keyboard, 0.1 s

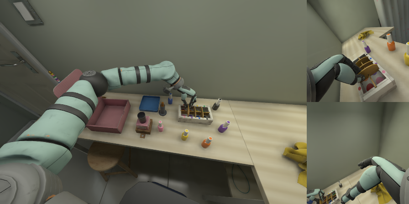R 310 72 66, -37 66 65, 89 4 46, 81, tips 13 -10 103, 18 89 104, 3 90 105. L 143 409 323, 6 96 -26, -99 10 12, 0, tips 14 -32 104, 18 -44 106, 4 -45 105. Base. Head 19 36. Camera 473, -6 75 66, 100 8 0

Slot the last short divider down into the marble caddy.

L> f5
